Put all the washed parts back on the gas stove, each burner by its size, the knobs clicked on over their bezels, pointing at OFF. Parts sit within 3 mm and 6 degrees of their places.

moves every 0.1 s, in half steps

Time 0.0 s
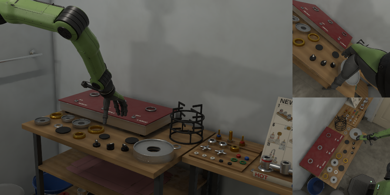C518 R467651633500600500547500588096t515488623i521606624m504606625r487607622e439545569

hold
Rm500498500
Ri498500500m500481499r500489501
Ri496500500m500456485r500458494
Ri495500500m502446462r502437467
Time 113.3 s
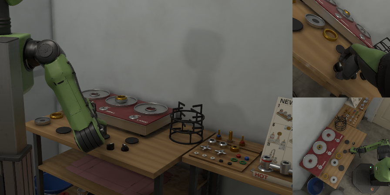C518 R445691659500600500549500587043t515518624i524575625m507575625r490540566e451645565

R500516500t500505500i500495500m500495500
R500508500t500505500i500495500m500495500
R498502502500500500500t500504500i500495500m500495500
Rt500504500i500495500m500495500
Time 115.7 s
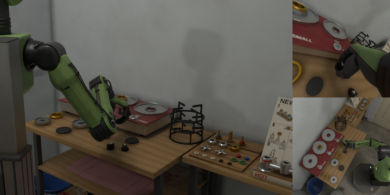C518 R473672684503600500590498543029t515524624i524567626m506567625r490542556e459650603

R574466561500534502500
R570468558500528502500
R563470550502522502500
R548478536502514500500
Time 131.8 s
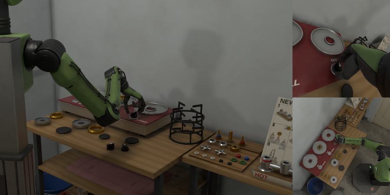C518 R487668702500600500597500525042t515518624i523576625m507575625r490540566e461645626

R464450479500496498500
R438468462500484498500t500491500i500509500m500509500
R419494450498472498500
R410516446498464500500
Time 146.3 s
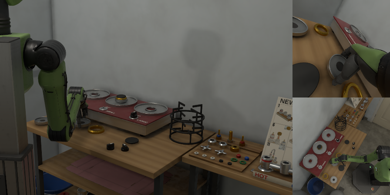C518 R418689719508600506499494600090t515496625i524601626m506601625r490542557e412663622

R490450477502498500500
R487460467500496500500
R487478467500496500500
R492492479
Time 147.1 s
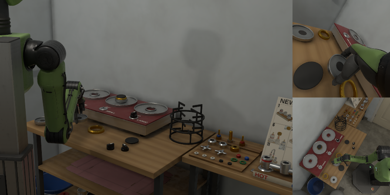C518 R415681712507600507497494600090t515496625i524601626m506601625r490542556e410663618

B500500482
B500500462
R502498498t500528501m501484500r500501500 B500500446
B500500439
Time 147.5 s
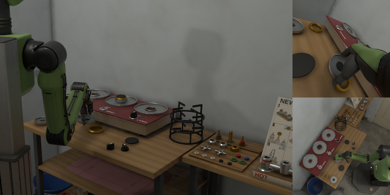C518 R429681706508600506508494599090t515496625i524601626m506601625r490543556e413663614

B500500441
R500500500 B500500451
B500500468
R498500500
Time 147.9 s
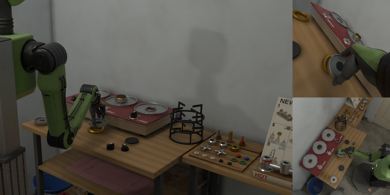C518 R443681697509600505521494598090t515496625i524601626m506601625r490543556e416663607

hold
hold
hold
hold
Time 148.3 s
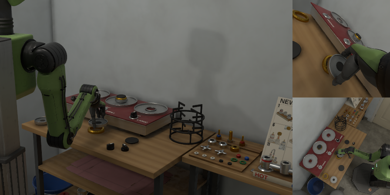C518 R443681697509600505520494598090t515496625i524601626m506601625r490543556e416663607

hold
R500480500
R500458500
R509434505500502500500
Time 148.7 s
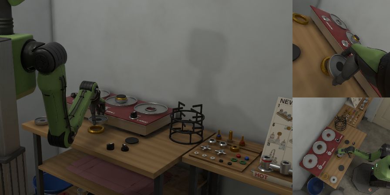C518 R443676697509600505520493598090t515496625i524601626m506601625r490543556e416663609

R519424510500506500500
R543424526500512498500
R564440538500518498500
R583460548500522498500t502528501m500483500
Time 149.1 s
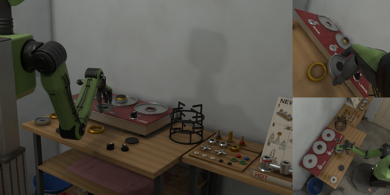C518 R451663702510599504527493596090t515496625i524601626m506601625r490543556e426659620

R591480551498524498500
R595490551498524498500
R595492551500524500500
R595492551500522500500
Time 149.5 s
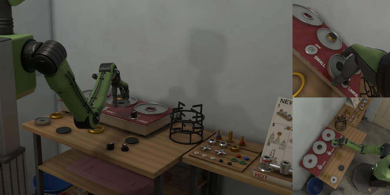C518 R470660712511599501544495590090t516496625i524601626m506600626r490543556e440651630

R595494551500520500500
R595494551502518500500
R595494551502516500500
R595494549502514500500
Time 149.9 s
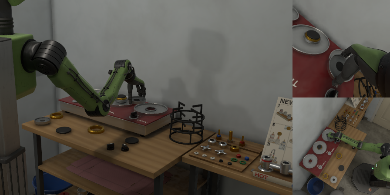C518 R492658724510600499557495582090t516496625i524601626m506600626r490543556e450641639

R591498545502512500500
R576508539502510500500
R561516528
R538524516502502498500
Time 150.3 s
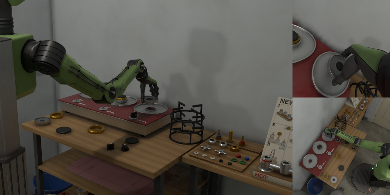C518 R507660731509600499562495579090t516496625i524601626m506600626r490543556e456629647

R519524508
R506518503
hold
hold
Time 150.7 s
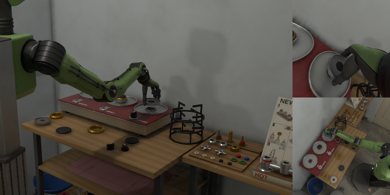C518 R509663732510600500562494579090t516496625i524601626m506600626r490543556e457627648

hold
hold
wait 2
R498516498
R496532498502498498500
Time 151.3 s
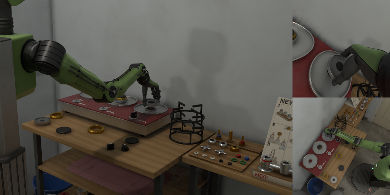C518 R509666732510599500561494579090t516496625i524601626m506600626r490543556e456628648

R496536498502496498500
R498526500t500521502i499489503m500488501
R500514500t500507501i499496501m500496500
R500508500t500499500i500501500m500501500
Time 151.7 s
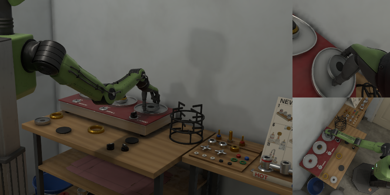C518 R509670732511599501560493580091t515495625i524602626m506601626r490543556e456630647

Rt500498500i500502499m500502500
Rt500498500m500503500
Rt500498500m500503500
hold
Rt500498499m500502500
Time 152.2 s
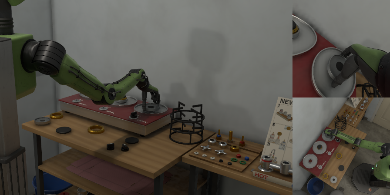C518 R509671732511599501560493580096t515491624i524603625m506605626r490543556e456630647

Rt500497499i500501500r500498504
Ri500502500r500497506
Rr500497507
Rt500499500r500499505
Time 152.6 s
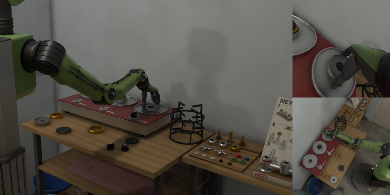C518 R509671732511599501560493580096t515488623i524605625m506606626r490540562e456630647

R500500498r500500504
hold
hold
hold
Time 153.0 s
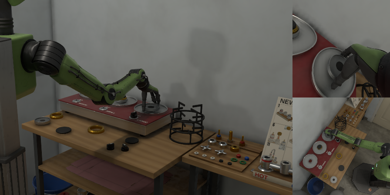C518 R509671732511599501560493580096t515488623i524604625m506606626r490540566e456630647

R500480500
R500460498500502500500i500502499
R494446482500506502500
R486450461498510502500t500504501i500496500m500496499
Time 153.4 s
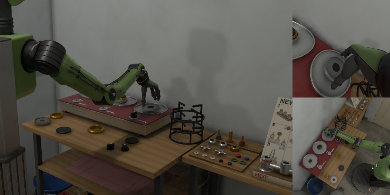C518 R508663730511599500563493578096t515488623i524602625m506606626r490540566e456630646

R480470436498514504500t500511501i500490500m500489499
R474488416500518504500t500511501m500489500
R468504403500522504500t500512500i500494498m500487500
R466510397500522504500t500512500i500492499m500488500
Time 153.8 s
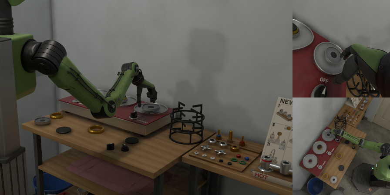C518 R502660712508600500572494569073t515503624i524591625m506590625r490540566e457640633

R464512395500524504500t499512500i500488500m500488500
R464512395500524504500t500512500i500487500m500488500
R464514395500526504500t500503500i500498500m500498500
R464514395500526504500t501512499i499495500m500495499r500500498
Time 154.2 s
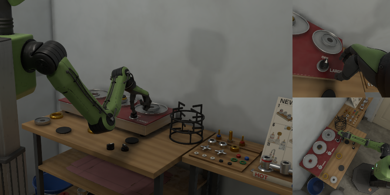C518 R494663690506600500583495555051t515514625i524580625m506580625r490540566e457649615

R464514395500528504500t500503500i500497500m500497500r500500501
R464512397500528504500t499500500i500499500m500499500r500500501
R464512397500528504500t500510498i500493499m500494499r500500499
R464514397500528504500t500499500i500499500m500500501r500501500
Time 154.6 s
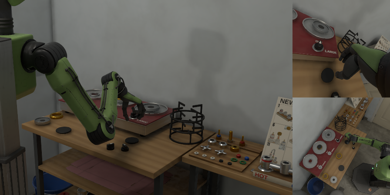C518 R486665669503600500593497538036t515523624i523574625m506574624r490540565e458652595

R464524399500526504500t501508499i500496500m500496500r500500499
R467536405500520504500t500495501i500502501m500502501r500500501
R475554424i500502500m500501500
R483562449498498504500
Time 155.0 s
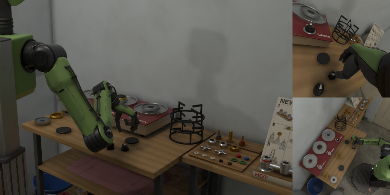C518 R480674651501600501596498527041t515519624i523575625m506575625r490540566e458649575

R492556475498492502500
R495540490498492502500
R498522498500494502500
hold
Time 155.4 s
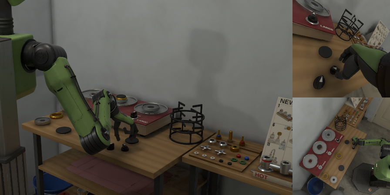C518 R479681649500600500595500532042t515518624i523576625m506576625r490540566e456648568

hold
R500500500500500500500
hold
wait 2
R500512502500494500500
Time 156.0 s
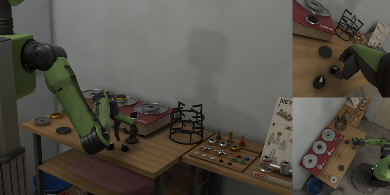C518 R479681649500600500595500532042t515518624i523576625m506576625r490540566e456648567

R500526502500488500500
R500540500500484500500
R500546500500482500500
R500540500500484500500
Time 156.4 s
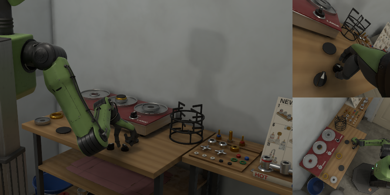C518 R479690649500600500590500543042t515518624i523576625m506576625r490540566e454648564

R500530500500488500500t500505500i500496500m500496500
R500518500t500506500m500495500
Ri500496500m500495500
Rt500505500i500496500m500495500
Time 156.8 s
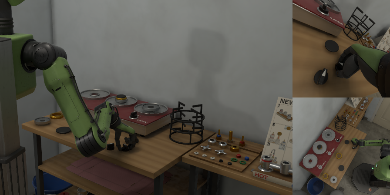C518 R479693649500600500588500547033t515524625i523571625m506570625r490540566e453648563

R498500500500500500500i500496500m500495500
Rt500499500i500496500m500500499
Rt500502499i500499500m500498499
Rt500508499i500499500m500497499r500500499
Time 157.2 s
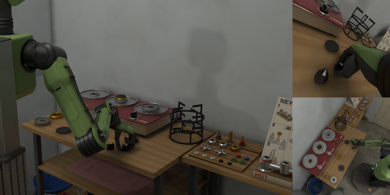C518 R479693649500600500588500547031t515523625i524569625m506569625r490540566e453648563

Rt501513497i500497499m500495499r500500497
Rt501510498i500497499
Ri499496499r500500497
R500496500m500494498r500500497
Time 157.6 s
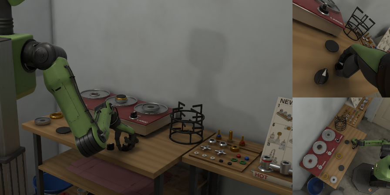C518 R479693649500600500588500547029t515526624i524569625m506569625r490540562e453648563

R500480500500506500500r500500497
R498458504500510498500
R492434523500510498500t500509498r500501497
R482422544502502500500
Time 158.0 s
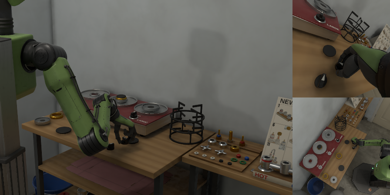C518 R478683652501600500591499542029t515525624i523569625m507569625r490541559e454649566

R473432569502486500500t500510498i500495499r500501497
R466452588500472502500
R462470600500464502500r500501498
R458480605502460502500t501511498
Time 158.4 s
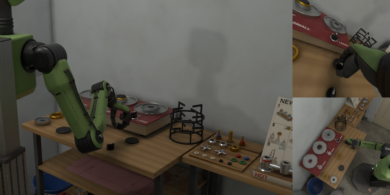C518 R471673670499600501581500559029t515525624i524569625m507569625r490542556e448657586

R458484605502460502500
R456484605502460500500i499495499m499493498r500501500
R456484609500460500500t501512497
R454484609500462500500
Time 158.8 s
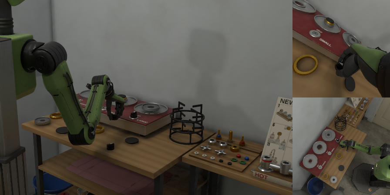C518 R463670693498600501561500580028t515526625i524569625m506569625r490543556e437660607

R454482609500464500500
R454484607500464500500
R454482607500466498500
R454482605502466498500
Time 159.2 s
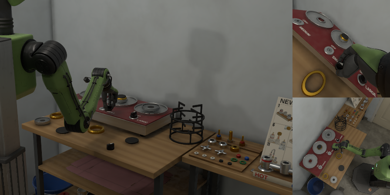C518 R454667715499600500538501592028t515526624i524569625m506569625r490543556e429655629

R457484599502470498500
R460486586500476498500
R470488565500482500500
R480492542502488500500
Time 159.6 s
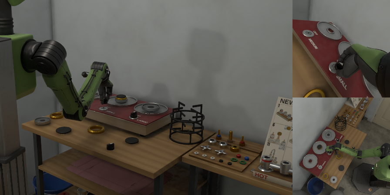C518 R447664731500600499523501597028t515526624i524569625m506569625r490543556e425647644

R490496519
R497498506502498500500
hold
hold
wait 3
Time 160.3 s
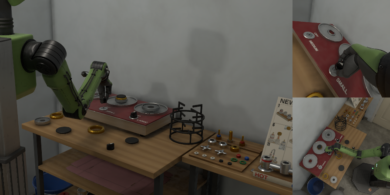C518 R446664733500600500521500598028t515526624i524569625m506569625r490543556e424646645

R498512498
R498524498
R498530498
R500528498
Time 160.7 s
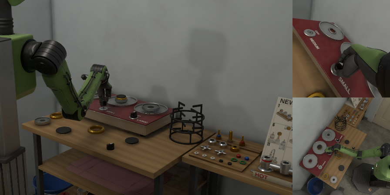C518 R446668733500600500521500598028t515526624i524569625m506569625r490543556e424647644

R500524498
R500518500500502500500t500509498i499496499m500495499
R500510500t500503500i500499500m500498500
R500510500t500499500i500501500m500501500
